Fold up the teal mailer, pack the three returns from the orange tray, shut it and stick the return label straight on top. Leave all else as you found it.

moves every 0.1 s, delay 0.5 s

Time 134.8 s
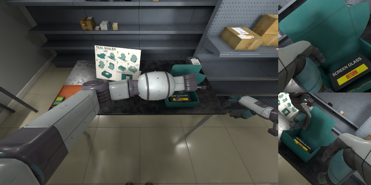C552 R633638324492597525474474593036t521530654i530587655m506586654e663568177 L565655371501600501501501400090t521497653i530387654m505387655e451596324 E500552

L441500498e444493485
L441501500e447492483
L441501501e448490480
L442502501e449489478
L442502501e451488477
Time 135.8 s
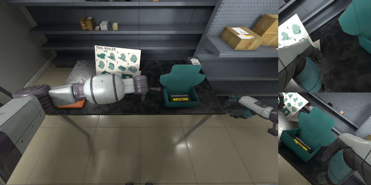C552 R633638324492597525474474593036t521530654i530587655m506586654e663568178 L502656369501600500500500400091t521498653i530387654m506387655e388591308 E500552

L442502501500501500500e462482468
L442502501e464481467
L441502501e467481467
L442500502e470480467
L442502500e473481467
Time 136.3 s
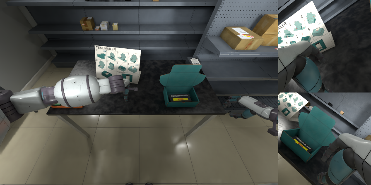C552 R633638324492597525474474593036t521530654i530587655m506586654e663568178 L472657369500600500500500400091t521498653i530387654m506387655e365583293 E500552

L442501501e476481468
L442502501e478481469
L442502501e481482470
L442501502e483482471
L441501502e485483473
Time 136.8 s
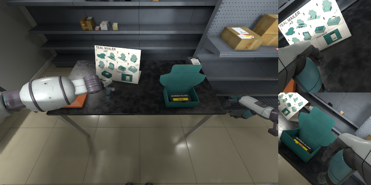C552 R633638324492597525474474593036t521530654i530587655m506586654e663568177 L445657370500600500499500400091t521498653i530387654m506387655e351574279 E500552

L441503501e487484475
L442501501
L442499502
L442502501500501500500
L442502501
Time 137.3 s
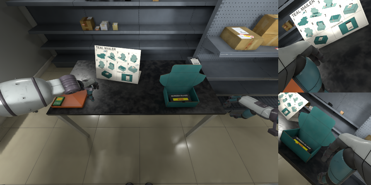C552 R633638324492597525474474593036t521530654i530587655m506586654e663568178 L415658370501600500499500400091t521498653i530387654m506387655e340565263 E500552

L442502501
L442504501
L444507502
L445513501e499496498
L447519501
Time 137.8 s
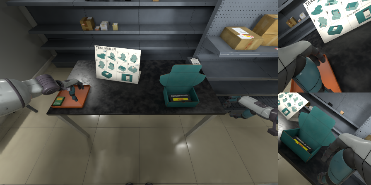C552 R633638324492597525474474593036t521530654i530587655m506586654e663568178 L381659371501600500498500400091t521498653i530387654m506387655e334557250 E500552

L447523502
L451525501
L468516501
hold
hold
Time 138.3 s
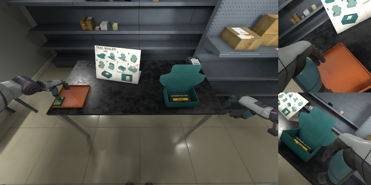C552 R633638324492597525474474593036t521530654i530587655m506586654e663568178 L355662371501600500498500400091t521498653i530387654m506387655e333555246 E500552

hold
hold
hold
hold
L500501500
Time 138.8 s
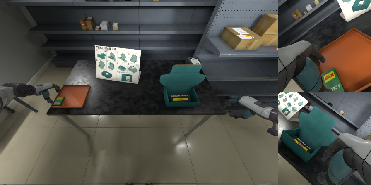C552 R633638324493597525474474593036t521530654i530587655m506586654e663568178 L336671372501600500498500400091t521498653i530387654m506387655e334558249 E500552

hold
hold
hold
L500512500
L500523499
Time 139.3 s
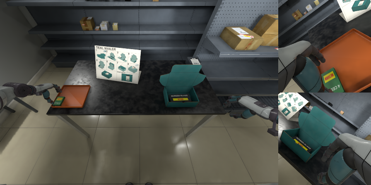C552 R633638324493597525474474593036t521530654i530587655m506586654e663568178 L336671372501600500498500400091t521498653i530387654m506387655e334558249 E500552

L501521499500499500500
hold
hold
hold
hold
hold
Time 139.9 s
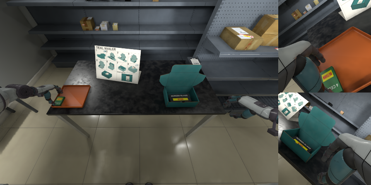C552 R633638324492597525474474593036t521530654i530587655m506586654e663568178 L336675372501600500498500400091t521498653i530387654m506387655e334560251 E500552

L500502500
L500504500
L500506500
L500500500
hold
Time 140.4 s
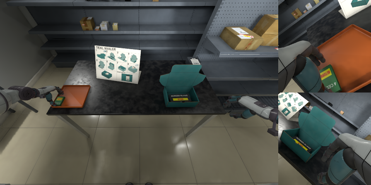C552 R633638324492597525474474593036t521530654i530587655m506586654e663568178 L336677372500600500499500400091t521498653i530387654m506387655e335560251 E500552

hold
hold
hold
hold
L500502501
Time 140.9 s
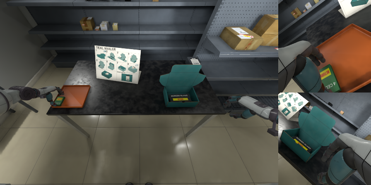C552 R633638324492597525474474593036t521530654i530587655m506586654e663568178 L336678372500600500499500400091t521498653i530387654m506387655e335561251 E500552

L500504503500501501500
L501505504
L500506505
L500506506t501496501
L500505507t501494501
L500505502t501492501
L499506497t501489501
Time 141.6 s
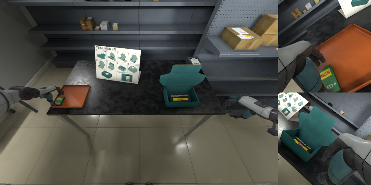C552 R633638324492597525474474593036t521530654i530587655m506586654e663568178 L336678372500600500498500400092t521500653i530387654m506387655e335561252 E500552

L499509496t501489501
L500513498t501489501
L500516499
L500518500t501489501
L499519500
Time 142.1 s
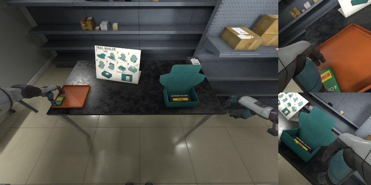C552 R633638324492597525474474593036t521530654i530587655m506586654e663568178 L336679374500600498498498400096t521503653i530387654m506387655e336562254 E500552

Lt502488502
Lt503488502
Lt503487502
L498516499
L498509499t504486501
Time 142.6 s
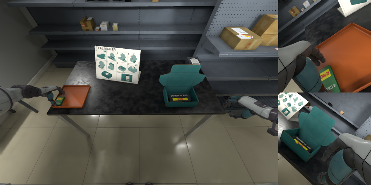C552 R633639324492597525474474593036t521530654i530587655m506586654e662568179 L336679374500600497498497400093t520501652i530387654m506387655e335563255 E500552

L498500499
L498491500t504487501
L499484498t501497500
L499485482t499508500
L500493464t498510499
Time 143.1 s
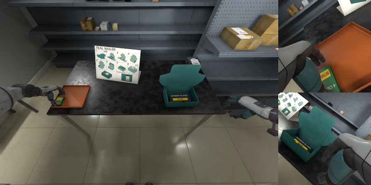C552 R633639324492597525474474593036t521530654i530587655m506586654e662568179 L336679374500600495498495400093t520500653i530387654m506387655e336563256 E500552

L499499454
L499501453
L499502455
L499505458
L500509471
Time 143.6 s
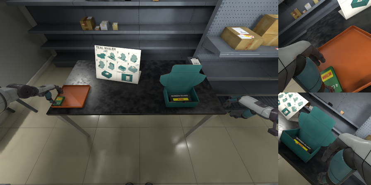C552 R633638324492597525474474593036t521530654i530587655m506586654e663568177 L336674368499600499498499400086t523493654i530387654m506387655e333557245 E500552

L500513486
L501511497
hold
hold
hold
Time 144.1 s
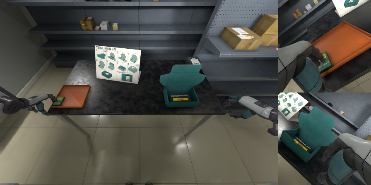C552 R633638324492597525474474593036t521530654i530587655m506586654e663568178 L336674348499600501498501400090t522498653i530387654m506387655e330550232 E500552

hold
hold
L500502500
L500504500
L500506500
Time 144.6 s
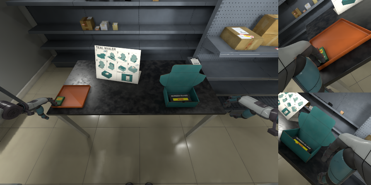C552 R633638324493597525474474593036t521530654i530587655m506586654e663568178 L336677344500600500498500400090t521498653i530387654m506387655e330550231 E500552

L500506500
L500505500
R500500500 L500500500
L500499499m500499500
hold
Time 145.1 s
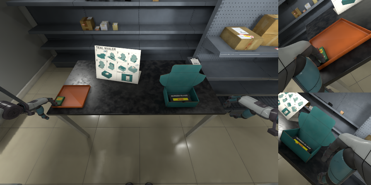C552 R633638324493597525474474593036t521530654i530587655m506586654e663568178 L336678344500600500498500400090t521498653i530387654m506387655e330551232 E500552

hold
L500500500
hold
hold
L500502501
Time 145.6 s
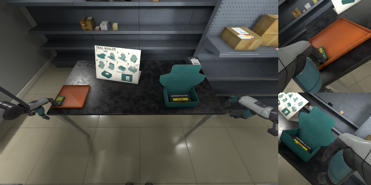C552 R633638324492597525474474593036t521530654i530587655m506586654e663568178 L336679344500600500498500400091t522498653i530386654m506386655e330551232 E500552

L500503502i500500501
L500504503
L500504503
L501503505
L501502507i500500499
L501501508
L500499506
L500491502m501500500
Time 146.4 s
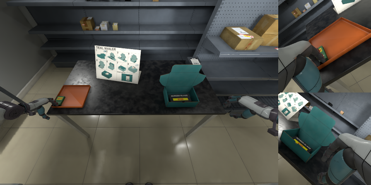C552 R633638324492597525474474593036t521530654i530587655m506586654e663568178 L336680345500600500498500400091t521498653i530386655m506386654e330552233 E500552

L500482501t500501500i500499500m500499500
L500478515500499500500t500503500i500497500m500497500
L501481532
L501489543
L500495546
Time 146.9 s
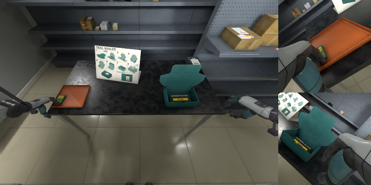C552 R633638324493597525474474593036t521530654i530587655m506586654e663568178 L336680348500600500498500400091t521498653i530386654m506386654e330553234 E500552

L501496546
L501495542
L500497526
L500499510
hold
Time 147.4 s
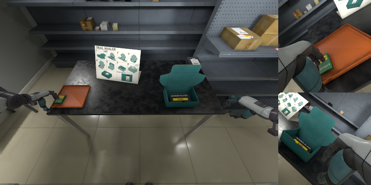C552 R633638324493597525474474593036t521530654i530587655m506586654e663568178 L336672359500600500499500400096t521500653i530383654m506383654e331554239 E500552

L500500499
hold
hold
L500514501500501500500t500499500i500501500m500501500e503503507
L501525501500502500500
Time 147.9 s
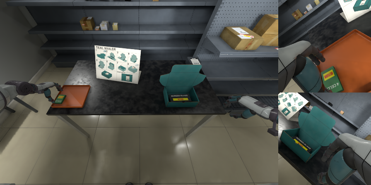C552 R633638324493597525474474593036t521530654i530587655m506586654e663568178 L337670375500600499499499400097t521501653i530383654m506383654e334561250 E500552

L501527501
L499520500500501500500
L500514501
L500512500
L501508500
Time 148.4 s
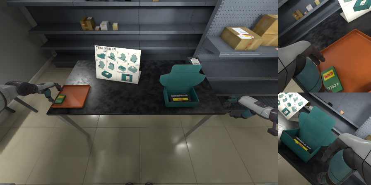C552 R633638324492597525474474593036t521530654i530587655m506586654e663568178 L336672375500600500498500400096t521500653i530384654m506383654e335561251 E500552

L500504500
hold
hold
Lt500497500i500503500m500502500
Lt500493500i500506500m500505500
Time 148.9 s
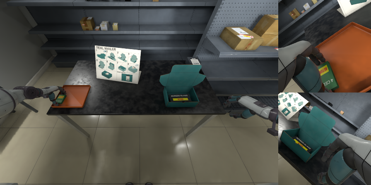C552 R633639324493597525474474593036t521530654i530587655m506586654e663568178 L337683376500600500496500400095t521500653i530384654m506384654e337567255 E500552

Li500506500
Lt500492500i500506500m500506500
Lt500493501i500506501m500506501
Lt500493501i500506501
Lt500498500i500501500m500505500
Lt500499500i500499500m500505500
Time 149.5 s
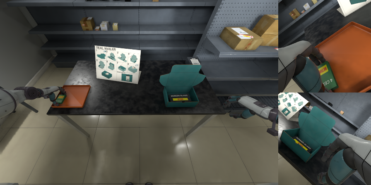C552 R633639324492597525474474593036t521530654i530587655m506586654e663568178 L337683376500600500496500400090t521498653i530389654m506386654e337567255 E500552

Lm500505500
Lt500495501i500502500m500501500
Lt501489501i500506500m500502500
Lt501483500i500509500m500504500
Li500509500
Li500509500m500505500
Li500510500m500506500
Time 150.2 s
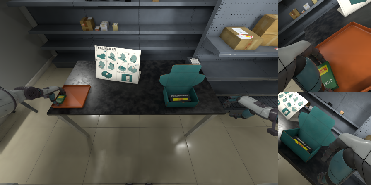C552 R633639324492597525474474593036t521530654i530587655m506586654e663568178 L337683376500600500496500400082t521495653i530392655m506392654e337567255 E500552

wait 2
L500490499
L501476499
L507465500500501500500
L517464498500504500500
L531465498500507500500
L541468499500509500500
L549474499500511500500e497489498
L551479498499511500500
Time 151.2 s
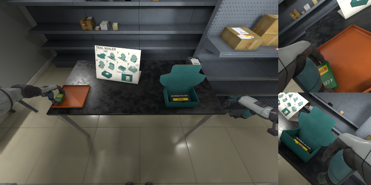C552 R633638324493597525474474593036t521530654i530587655m506586654e663568178 L338675375500600500496500400080t521494653i530393655m506393655e336563252 E500552

L554487498499511499500
L556494498500511499500
L557500498500511499500
L557500498499511499500
L557499498499511500500
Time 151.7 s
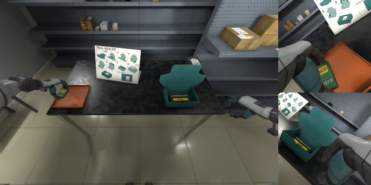C552 R633638324493597525474474593036t521530654i530587655m506586654e663568178 L358659374499600500480500402080t521494653i530393655m506393655e333556248 E500552

L558499498500511500500e507506517
L557499498500510499500e508506519
L557499498500510499500e509508520
L557501497500511500500e510511522
L557499498500511500500e512511523
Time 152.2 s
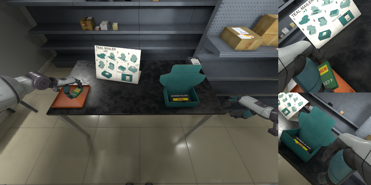C552 R633638324493597525474474593036t521530654i530587655m506586654e663568178 L385658373500600500463500407080t521494653i530393655m506393655e335559252 E500552

L557498498500511499500e513511524
L557499498500511499500e515511526
L557501497500511500500
L557499498500511500500
L557499498500510500500
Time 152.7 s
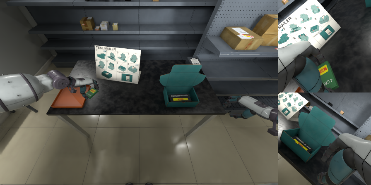C552 R633638324493597525474474593036t521530654i530587655m506586654e663568178 L417658372499600500445500417080t521494653i530393655m506393655e340564264 E500552

L557499498500510500500
L557499498500511500500e524510531
L557498498500511499500e526508532
L557498498500511499500e528509532
L557499498500511500500e530510531
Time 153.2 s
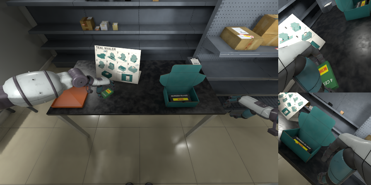C552 R633638324493597525474474593036t521530654i530587655m506586654e663568178 L444657371500600500431500428080t521494653i530393655m506393655e347569275 E500552

L557499498500511500500e533510531
L557498498500510500500e535509531
L556500497500510500500e536509530
L557499498500511500500e538508529
L557498498500511499500e540506528
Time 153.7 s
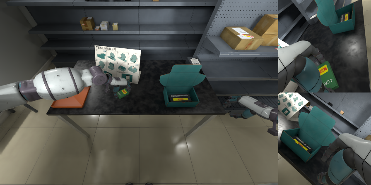C552 R633638324493597525474474593036t521530654i530587655m506586654e663568178 L476657370500600500417500444080t521494653i530393655m506393655e363576294 E500552

L557498498500511499500t500484500e542505527
L556500498501510500500e544506525
L557499499501510500500e546506524
L557499500500509500500e548505522
L557499502500508499500e550504521
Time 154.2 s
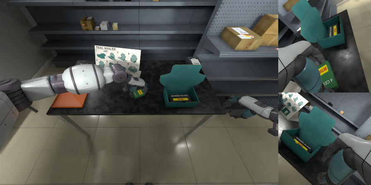C552 R633638324493597525474474593036t521530654i530587655m506586654e663568178 L506657369500600500408500461080t521494653i530393655m506393655e383580310 E500552

L557499503500507499500
L556500503501507500500
L557499503501507500500
L557498504501507500500e556500512
L557499504500507500500e557499509
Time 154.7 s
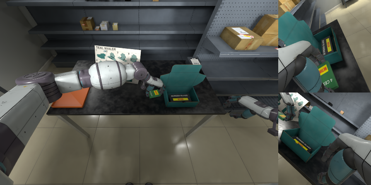C552 R633638324493597525474474593036t521530654i530587655m506586654e663568178 L535656369500600499403500477080t521493653i530393655m506393655e407583322 E500552

L556499504501507499500e558500506
L557501503501507499500e560501502
L553500503501506500500
L534499501501504500500
L512499500
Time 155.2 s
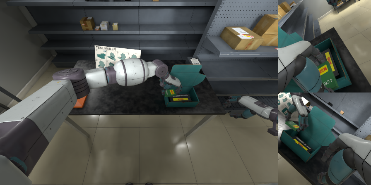C552 R633638324493597525474474593036t521530654i530587655m506586654e663568178 L562656371500600500401500489080t521493653i530393655m506393655e430584328 E500552

L499500501
hold
L499502501
L501514504
L501527506500501500500
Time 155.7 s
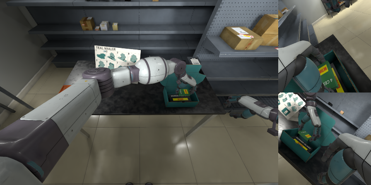C552 R633639324492597525474474593036t521530654i530587655m506586654e662568178 L585657372500600500400500499080t521493653i530393655m506393655e458584329 E500552

L500534506
L500531504
L500523502e507508495
L499516500
L500510501
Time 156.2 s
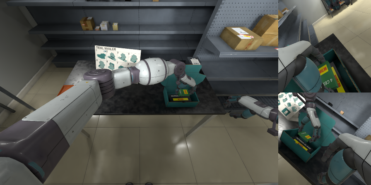C552 R633638324493597525474474593036t521530654i530587655m506586654e663568178 L585660374500600500400500499080t521493653i530393655m506393655e459585329 E500552

L500509500
L501505500
hold
L500500500
hold
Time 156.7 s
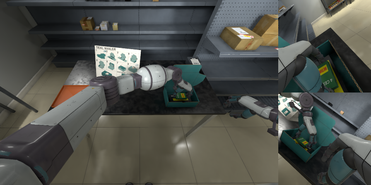C552 R633638324493597525474474593036t521530654i530587655m506586654e663568178 L585674375500600500400500500080t521493653i530393655m506393655e464592325 E500552

hold
L500501500
L500503500
L500500500
hold
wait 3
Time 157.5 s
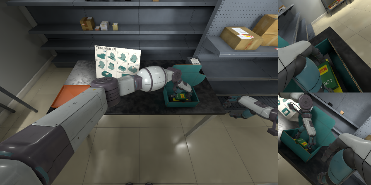C552 R633638324493597525474474593036t521530654i530587655m506586654e663568178 L585675375500600500400500500080t521493653i530393655m506393655e465593324 E500552

hold
Lt500485500i499509500m501505499
Lt500493500i500504500m500502500
Lt500501500i501500500m499500500
Li500499500m500499500
Lm500499500
Lt500500501i500499500m500499500
Lt500501500i500498500m500498500
Lt500503500i500496500m500495500
Li500497500m500496500
L500488499t500501500m500498500
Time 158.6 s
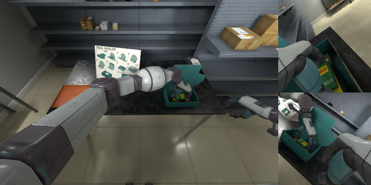C552 R633638324493597525474474593036t521530654i530587655m506586654e663568178 L585675375500600500400500500083t521496653i530392655m506392654e464593324 E500552

L500470498
L500455496i500499500m500499500
L500453491e485476512
L500466490i500499500
L500484495
hold
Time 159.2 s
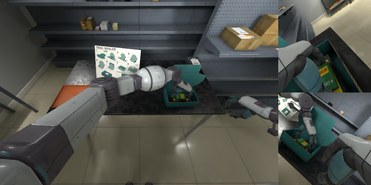C552 R633638324492597525474474593036t521530654i530587655m506586654e663568178 L585672375500600500400500500090t521498653i530388655m506387654e464593325 E500552

hold
hold
Lt500499500
hold
L500499499
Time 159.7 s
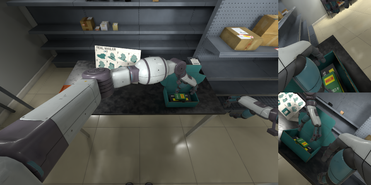C552 R633639324493597525474474593036t521530654i530587655m506586654e663568178 L585656372500600501400500500091t521498653i530387655m506387654e458584329 E500552

hold
hold
hold
L499491482
L497483465500499500500t500499500i500501500m500502500
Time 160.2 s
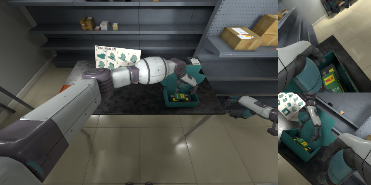C552 R633638324493597525474474593036t521530654i530587655m506586654e663568178 L585656372500600500400500500090t521497653i530387655m506387654e458584329 E500552

L485481463500497500500t500496500i500504500m500505500
L470487472500494500500t500496500e457493503
L457493482499491500500t500496500i500502500m500501500e448494500
L451496488499490499500t501484500i500509500m500505500e444497496
L448497490499489499500t501500500i500499500m500501500e443500492
L448497489500489499500t500503500i500498500e444501489
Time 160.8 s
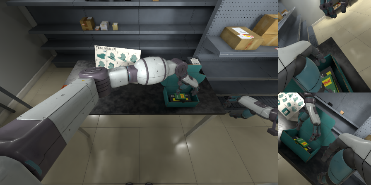C552 R633638324492597525474474593036t521530654i530587655m506586654e663568178 L584651363500600501400500499088t521497653i530388655m506388654e450583330 E500552

L448496489500489500500
L448496490500489500500m500499500
L448497490499489500500
L448498490499489500500e450500478
L449497490500489500500e451498477
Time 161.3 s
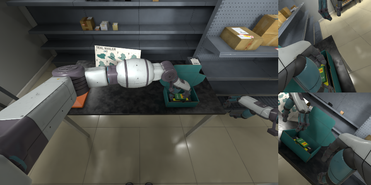C552 R633638324492597525474474593036t521530654i530587655m506586654e663568178 L562648354501600501402502482075t522488654i530393655m506393654e422581327 E500552

L449497489500489500500e452498474
L449498489500489500500e453499471
R497500500t500499500i500501500m500501500 L449496490500489500500e454497469
R480501502499498499500t500495500i500504500m500504500 L449496490500490500500e455496468
R462501504497496499500t500492500i500507500m500508500 L448497490500490500500e456494466
